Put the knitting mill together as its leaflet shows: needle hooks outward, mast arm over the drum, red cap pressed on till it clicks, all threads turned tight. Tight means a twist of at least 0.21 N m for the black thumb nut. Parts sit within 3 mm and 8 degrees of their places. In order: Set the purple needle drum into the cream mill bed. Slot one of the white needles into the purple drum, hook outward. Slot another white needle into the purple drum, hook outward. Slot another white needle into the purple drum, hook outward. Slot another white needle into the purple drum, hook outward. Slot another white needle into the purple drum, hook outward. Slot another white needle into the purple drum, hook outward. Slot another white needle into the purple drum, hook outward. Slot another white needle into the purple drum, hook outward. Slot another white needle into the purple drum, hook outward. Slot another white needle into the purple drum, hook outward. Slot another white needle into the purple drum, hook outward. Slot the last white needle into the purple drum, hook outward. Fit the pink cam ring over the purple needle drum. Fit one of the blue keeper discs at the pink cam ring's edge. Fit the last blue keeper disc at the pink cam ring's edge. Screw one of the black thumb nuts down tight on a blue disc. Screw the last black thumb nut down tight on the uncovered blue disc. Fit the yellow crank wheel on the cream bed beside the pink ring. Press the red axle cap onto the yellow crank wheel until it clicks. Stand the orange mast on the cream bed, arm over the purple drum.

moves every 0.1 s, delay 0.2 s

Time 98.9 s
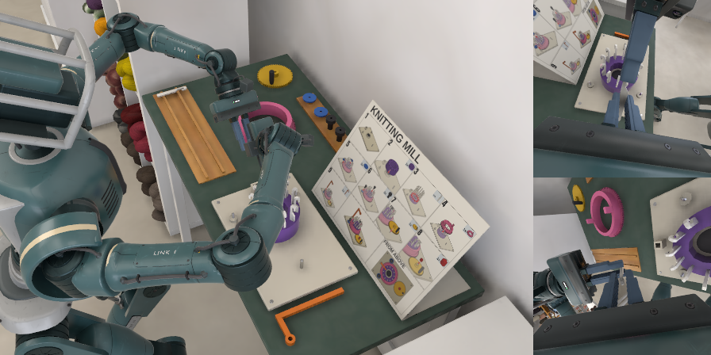C548 R494737489470571564530571436010e493694379 L492745493530571436410500457011e412710566

hold
hold
L500500501500500500510
L500500501500500500509
hold
L500500500
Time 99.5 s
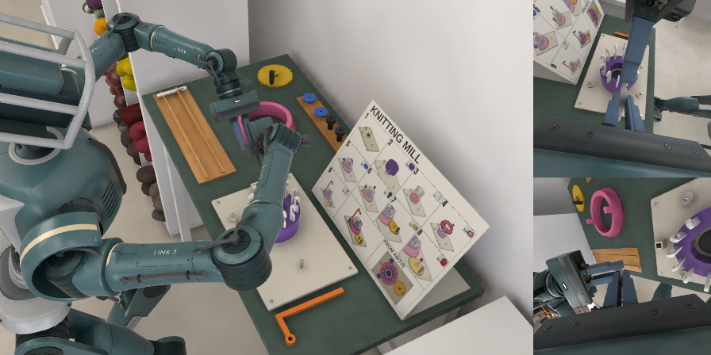C548 R494737489470571564530571436004e493694380 L492745493530571436409500458011e412710566

R500499499500499500500 L499499501
R501495495499495497500 L496493507
R503491489496491494500 L492488516500499500500
R506491478491482488500 L485491528502493503500
R509494467487473482500 L478499538504486507500
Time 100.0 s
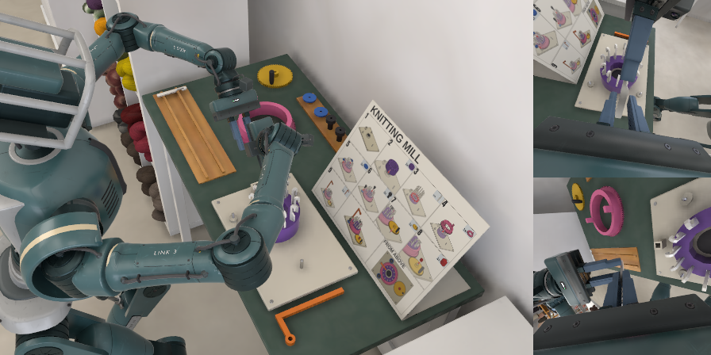C548 R494736487469572562535569437004e493693380 L491743495530571436410500457020e409709568

R512495458484466477500 L473508545505481510500
R514495453482463474500e492475504 L471514547505479511500
R516496453481463474500 L471517548506478511500
R516498456482465475500 L470517548506478512500
R515507463485470479500 L470517548506478512500
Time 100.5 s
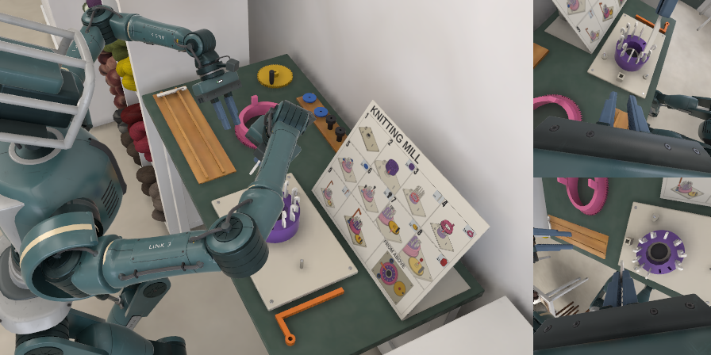C548 R500733468477594525584532456004e490683382 L479745516536580452426492433020e388708573

R512518472488477484500 L470516547506479512500
R507531484493487491500 L470516547506479511500
R503538494 L469516548506478511500
R500534499 L469517548506478512500
R500523500500500500500 L469516547506478512500
